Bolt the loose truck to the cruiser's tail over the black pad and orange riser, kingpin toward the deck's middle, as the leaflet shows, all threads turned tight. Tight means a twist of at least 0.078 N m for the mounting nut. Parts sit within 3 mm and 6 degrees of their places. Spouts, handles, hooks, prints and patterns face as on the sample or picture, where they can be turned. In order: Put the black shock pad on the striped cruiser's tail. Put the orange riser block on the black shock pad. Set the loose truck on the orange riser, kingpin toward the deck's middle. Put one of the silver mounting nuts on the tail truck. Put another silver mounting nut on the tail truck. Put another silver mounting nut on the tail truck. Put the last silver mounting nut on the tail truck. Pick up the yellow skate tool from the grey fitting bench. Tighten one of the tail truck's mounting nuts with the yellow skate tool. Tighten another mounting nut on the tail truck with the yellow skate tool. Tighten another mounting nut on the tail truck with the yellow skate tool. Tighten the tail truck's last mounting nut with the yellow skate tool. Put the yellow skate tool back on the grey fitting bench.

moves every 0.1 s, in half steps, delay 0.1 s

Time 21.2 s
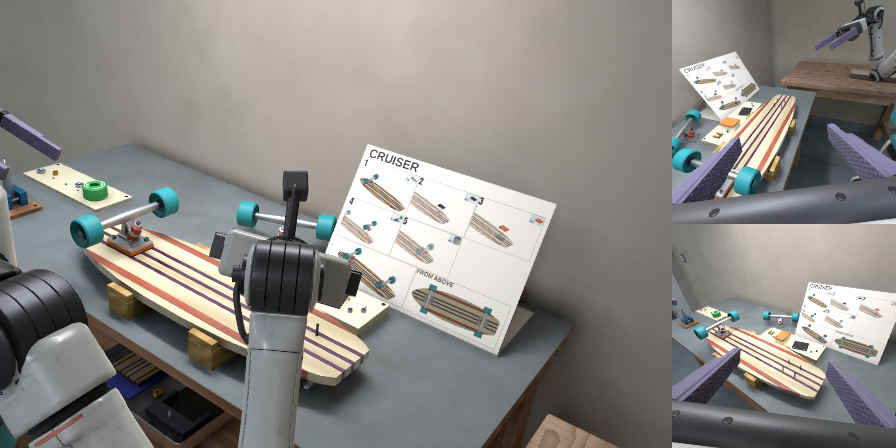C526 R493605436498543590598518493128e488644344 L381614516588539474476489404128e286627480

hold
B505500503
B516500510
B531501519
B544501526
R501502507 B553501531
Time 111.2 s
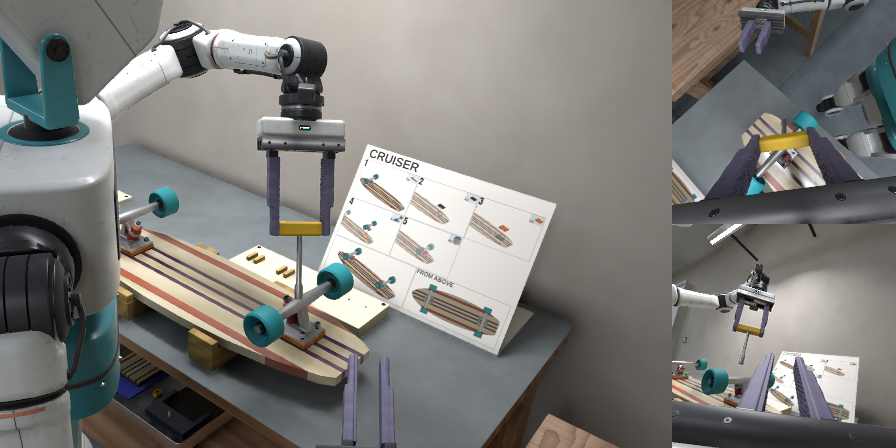C526 R522639430501463593600500499030e449661349 L494620481506592462404495474068e438570559

L472530525534488508500
L482546519532488506500
L492554512531488507500
L497554508527488506500
L500548506521490505500
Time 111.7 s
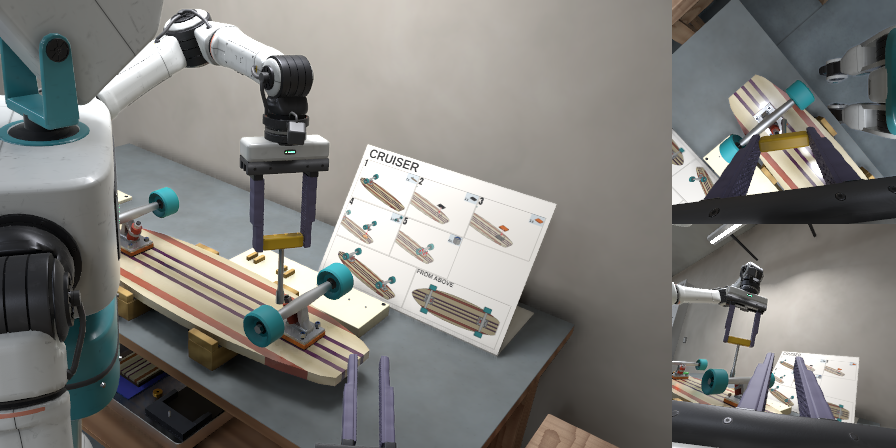C526 R522639430501463593600500499030e449661349 L489631486502600492408499461068e442564553

L501538504511494503500
L503526503503494500500e507500493
L501514501500474500500
L501504499500448500500
L499500499500424500500
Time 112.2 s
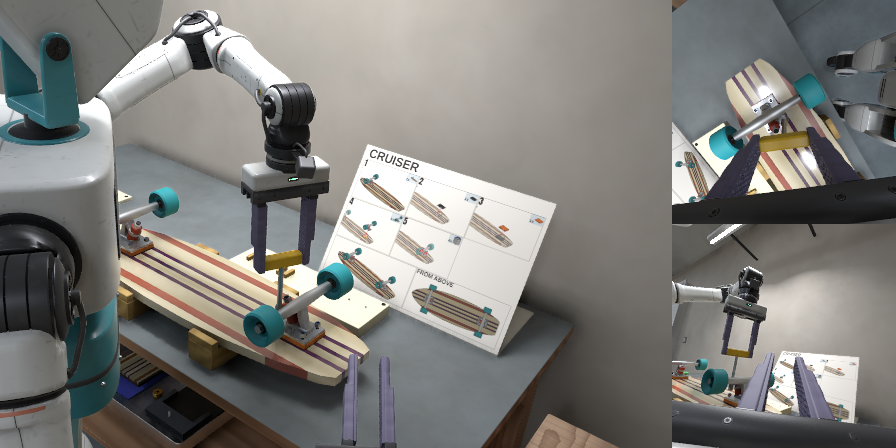C526 R522639430501463593600500499030e449661349 L489638487500600500416500446068e446563549

L499498499500410500500
L500498500500404500500e492476491
L500500500500402500500
L500498500499400499500
L500498500499400499500
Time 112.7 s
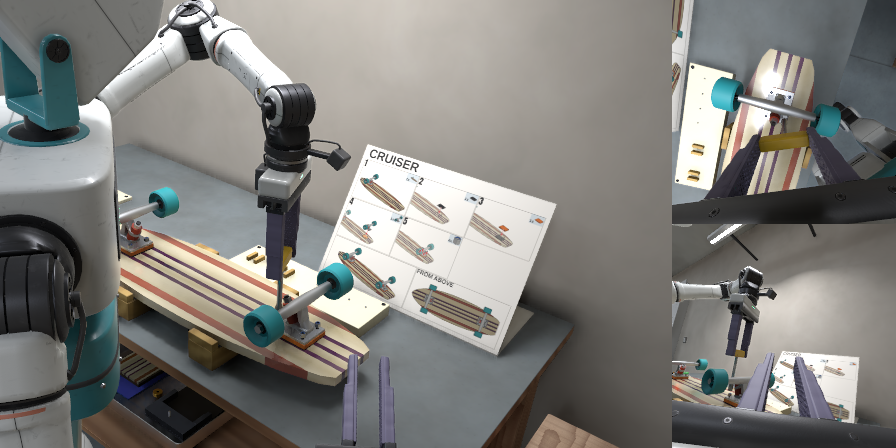C526 R522639430501463593600500499030e449661349 L489639487500600500486500401068e445559547

L500500500499400501500e494474487
L500500500499402501500
L500498500500402500500
L500500500500404500500
L500500500500416500500
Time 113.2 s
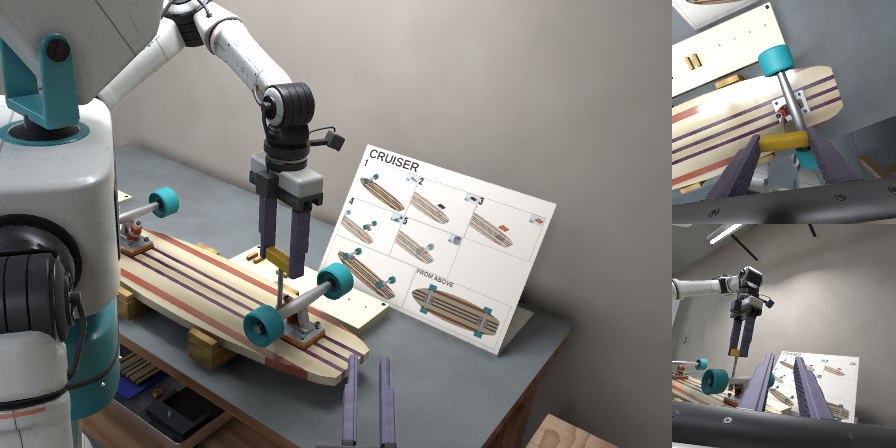C526 R522639430501463593600500499030e449661349 L489638487501600499571499430068e443552544

L500500500500434500500
L500500500500462500500
hold
hold
L499500501
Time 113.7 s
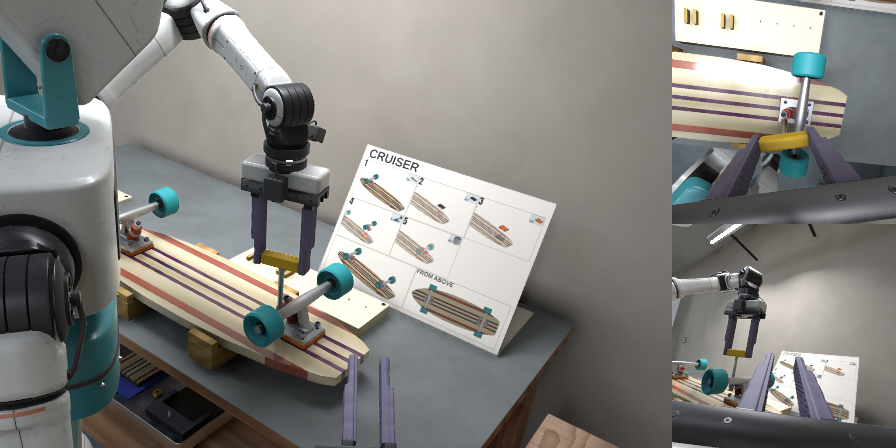C526 R522639430501463593600500499030e449661349 L489638487501600500593499464068e442549542

L498502504
L500504503
L499504501
hold
L500500500
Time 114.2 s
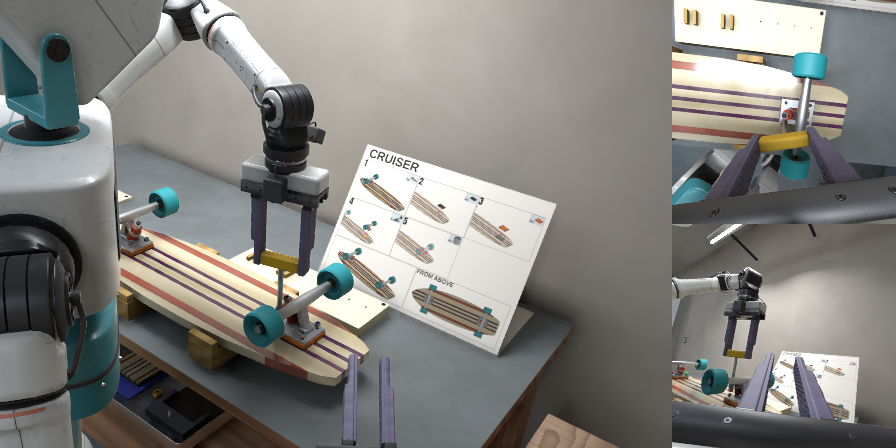C526 R522639430501463593600500499030e449661349 L489639488501600500593499464068e442549542

hold
L500500500
hold
L500504500
L500508500
L500508500
L500506500
L500504500
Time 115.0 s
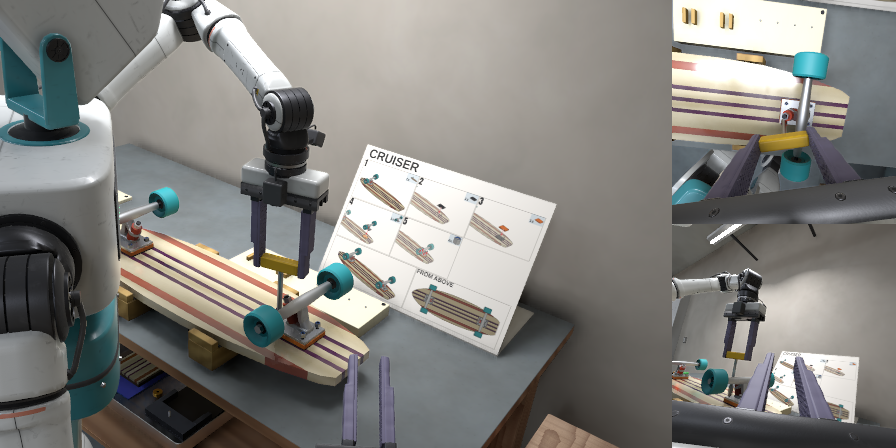C526 R522639430501463593600500499030e449661349 L489641488501600500593499464068e442550542

L500502500500498500500
hold
hold
L501502499
L501506499
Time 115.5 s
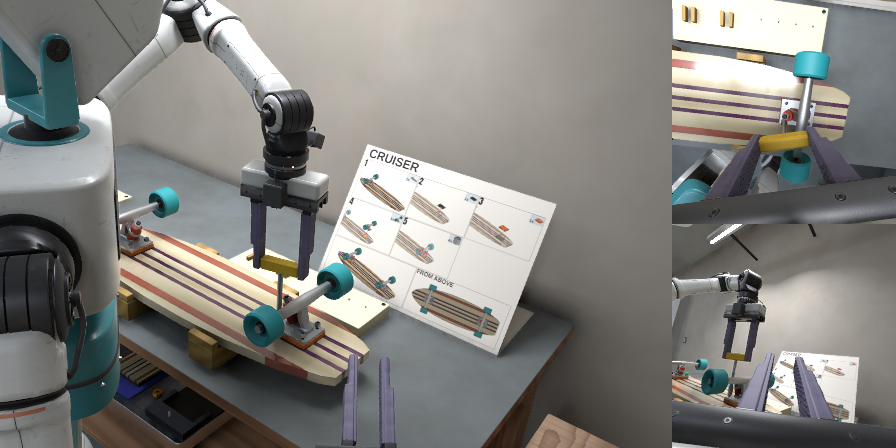C526 R522639430501463593600500499030e449661349 L489641488501600500593499464068e442550543

L501508499501500501500e505498493
L501506499500506503500e505498493
L500502500500530500500
L499500499500556500500
L499500499500582500500
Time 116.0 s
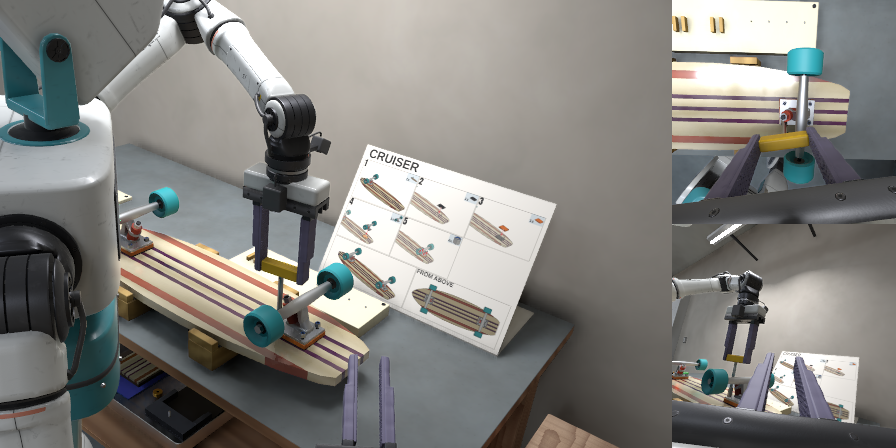C526 R522639430501463593600500499030e449661349 L489643487500600500587500450068e443550542

L500500500499600501500
L500500500499608501500
L500500500499608501500
L499500499499608501500e505522512
L499500499499610501500
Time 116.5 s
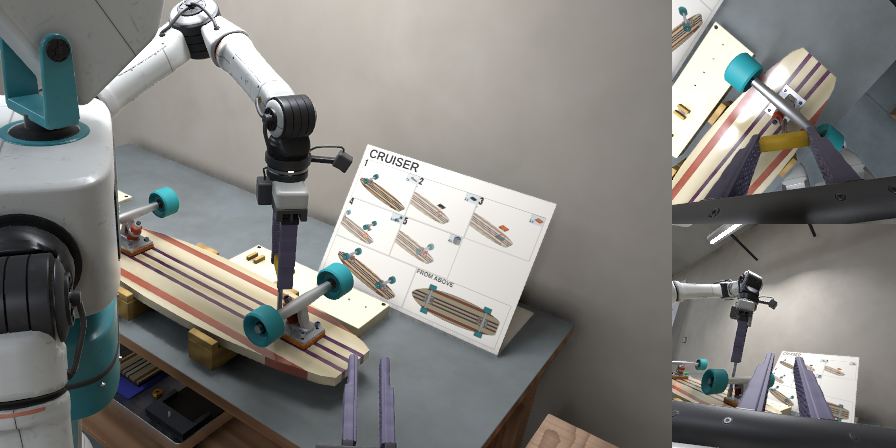C526 R522639430501463593600500499030e449661349 L489643487500600500510500401068e446558546

L499500499499610501500
L499500499499608501500
L499500501499608501500e502520509
L499500501499610501500
L500500500499610501500
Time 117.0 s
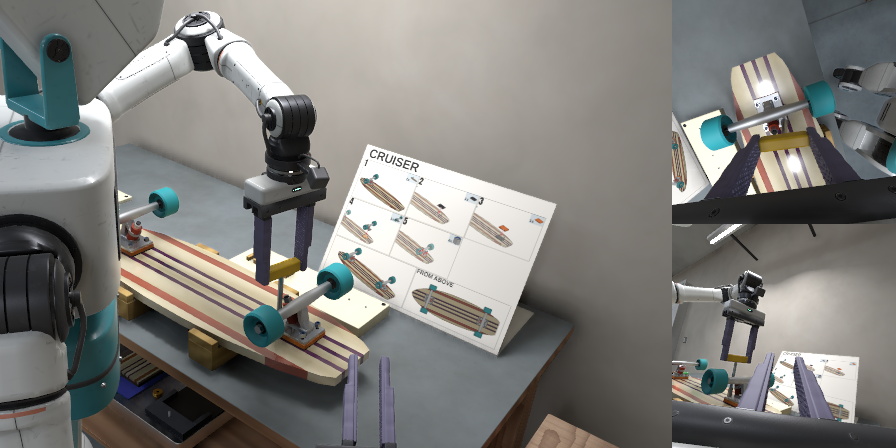C526 R522639430501463593600500499030e449661349 L489643487500600500420500440068e447564548

L499500499500608500500e505516503
L499500499500608500500
L500500500500610500500
L500500500499610501500
L500500500499608501500e503514503
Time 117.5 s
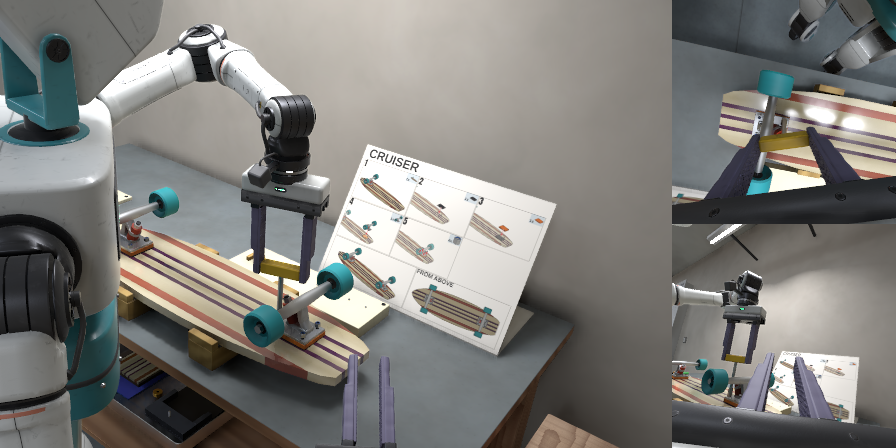C526 R522639430501463593600500499030e449661349 L489643487500600500407500537068e448569550

L500500500500608500500
L500498500500610500500
L500498500500610500500
L500500500500608500500e503512503
L500500500500608500500
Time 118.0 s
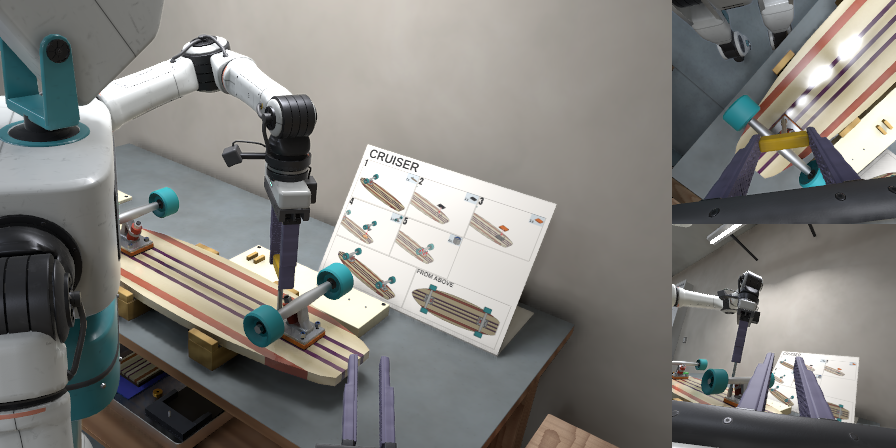C526 R522639430501463593600500499030e449661349 L489643487500600500484500599068e449574551

L500500500500606500500
L500500500500592500500
L500500500500572500500e501502499
L500500500500542500500
hold
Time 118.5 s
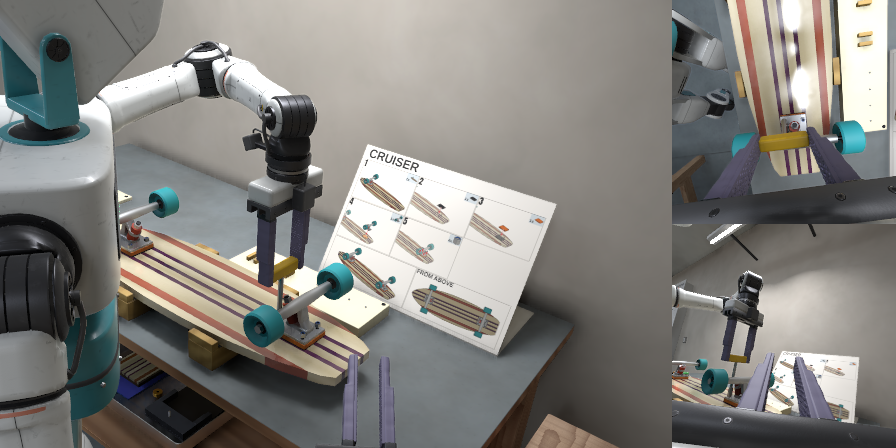C526 R522639430501463593600500499030e449661349 L489643487499600500561500579068e450577551

hold
L500500500500500500500
hold
L500500500500500500513
hold
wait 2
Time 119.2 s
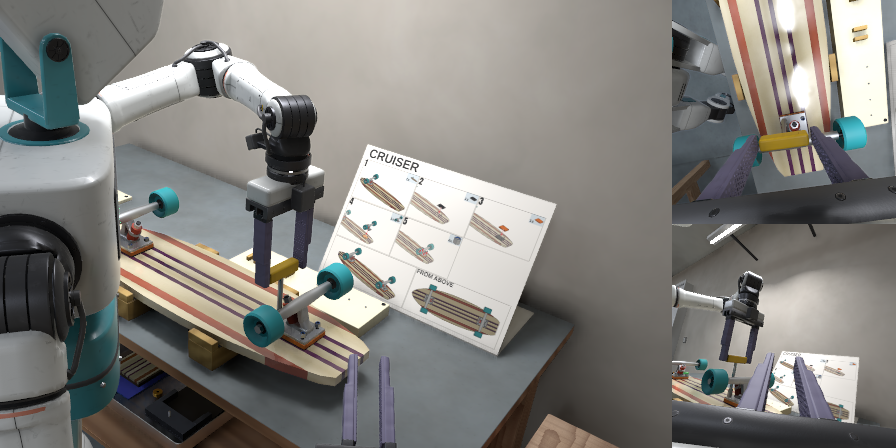C526 R522639430501463593600500499030e449661349 L489643487499600500563500577081e450577551

L500500500500496500500
L500500500500474500500
L500500500500448500500
L500500500500424500500
L500500500500406500500
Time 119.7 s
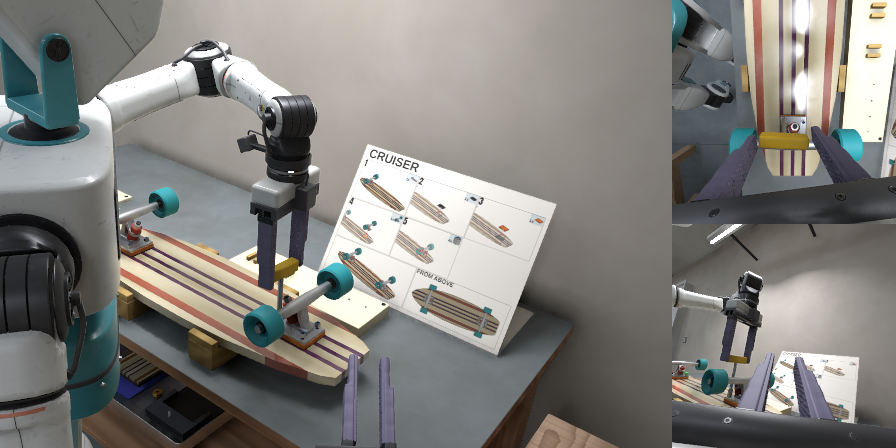C526 R522639430501463593600500499030e449661349 L489643487499600500540500592081e450576551

L500500500500400500500e496484498
L500500500500398500500
L500498500500398500500
L499500499500400500500
L500500500500400500500e498480494
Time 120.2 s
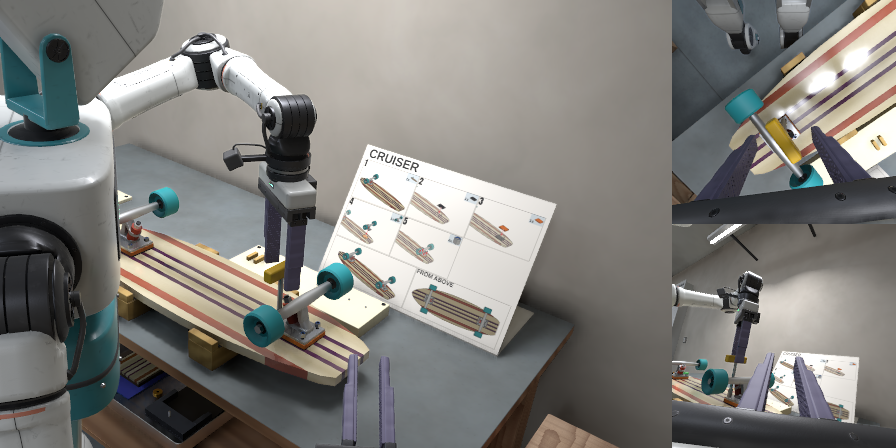C526 R522639430501463593600500499030e449661349 L489643487500600500450500586081e449573551

L500500500500398500500
L500500500500398500500
L500500500500398500500
L500500500500398500500e496482496
L500500500500400500500
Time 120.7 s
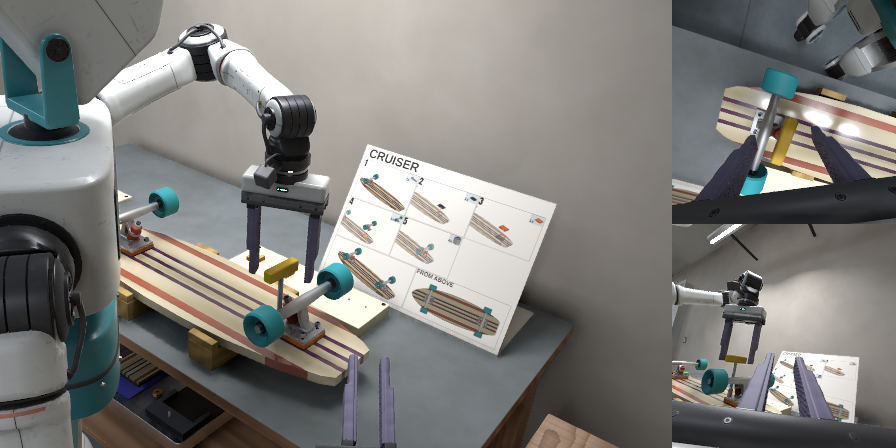C526 R522639430501463593600500499030e449661349 L489643487500600500400500509081e448569550

L500500500500400500500
L500500500500398500500e495480494
L500500500500398500500
L500500500500400500500
L500500500500400500500
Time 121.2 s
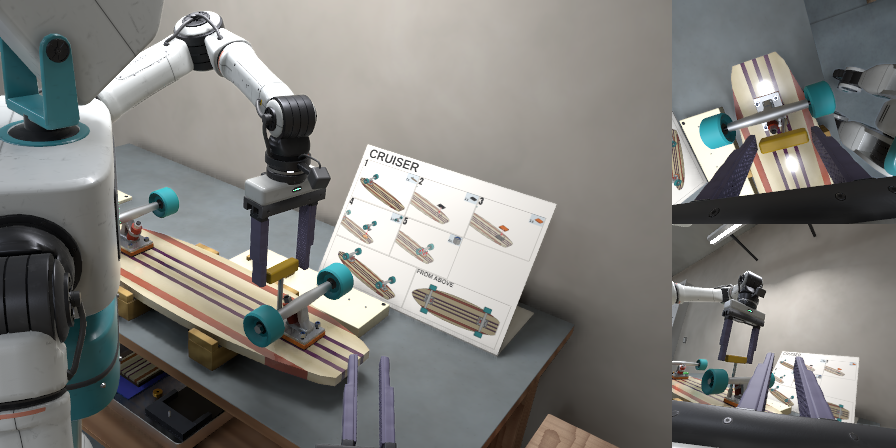C526 R522639430501463593600500499030e449661349 L489643487499600500435500424081e447564548

L500498500500398500500e494474490
L500500500500398500500
L500500500500402500460
L500500500500414500460
L500500500500434500460
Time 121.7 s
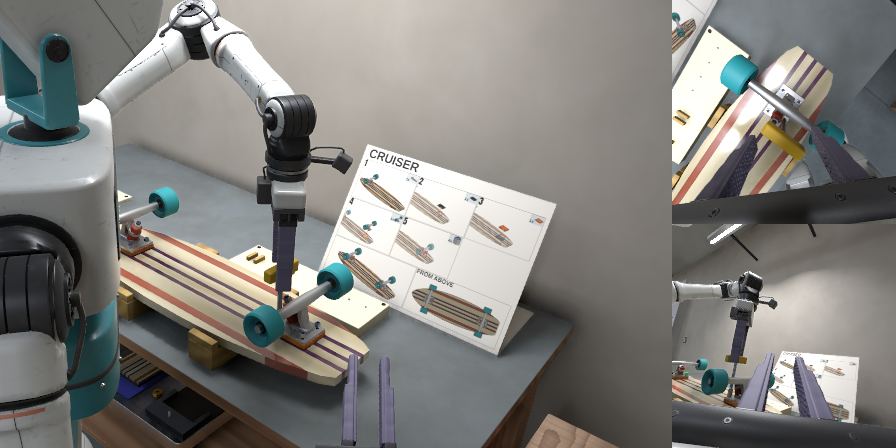C526 R522639430501463593600500499030e449661349 L489643487500600499522500403081e445558546

L500500500500462500460
L500500500500492500460
L500500500500526500467
L500500500500556500500e503506503
L500500500500580500500
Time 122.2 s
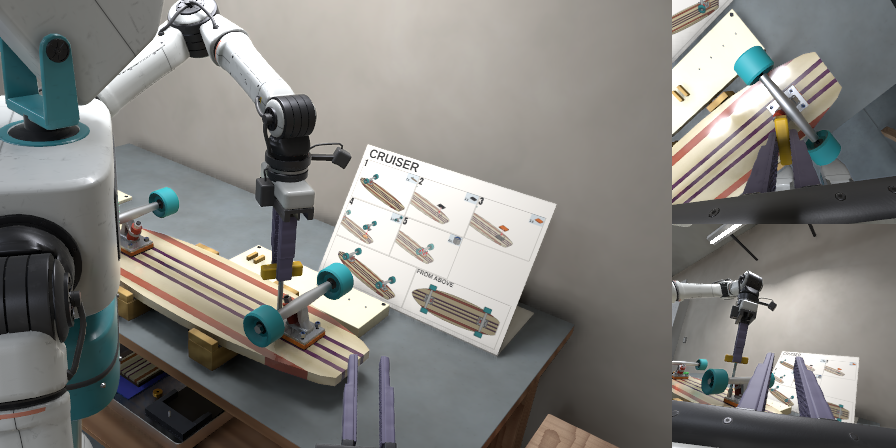C526 R522639430501463593600500499030e449661349 L489643487500600500532500405017e445557546

L500500500500596500500
L500500500500604500500
L500500500500606500500
L500500500500606500500e502518509
L500500500500604500500
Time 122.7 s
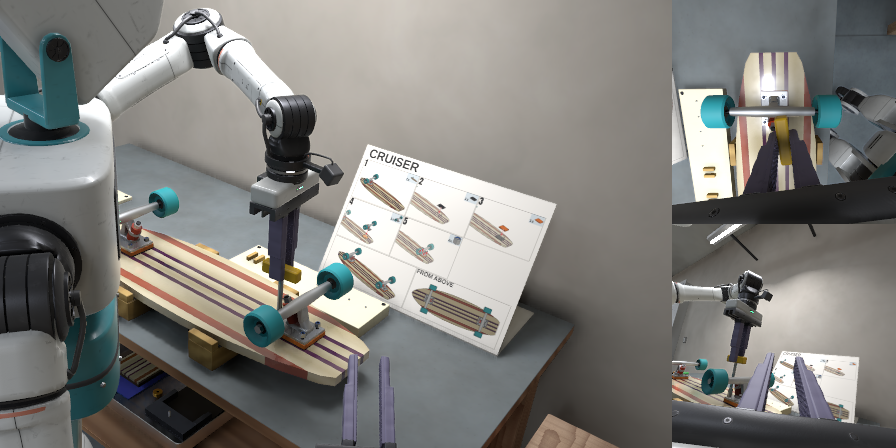C526 R522639430501463593600500499030e449661349 L489643487500600500444500417017e447562548

L500500500499604501500
L500500500499604501500
L500500500500606500500e502516506
L499500499500606500500
L500500500500604500500
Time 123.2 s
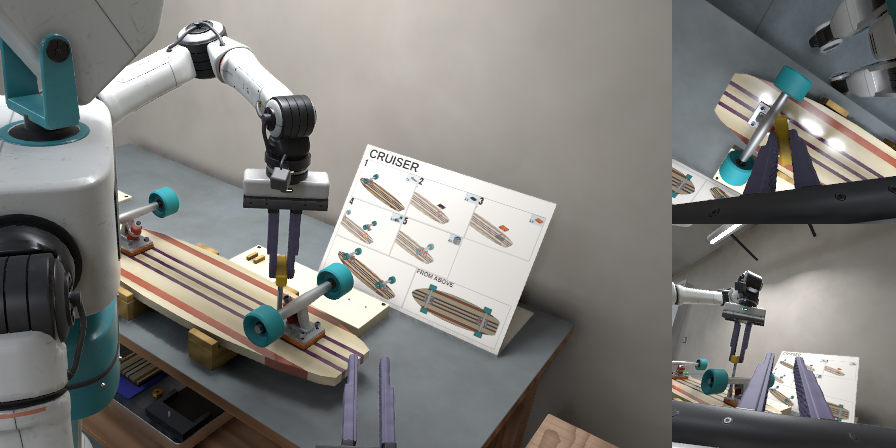C526 R522639430501463593600500499030e449661349 L489643487500600500400500501017e448567549

L500500500499604501500e502516506
L500500500499606501500
L499500499500606500500
L499500499500604500500
L500500500499604501500e503510500
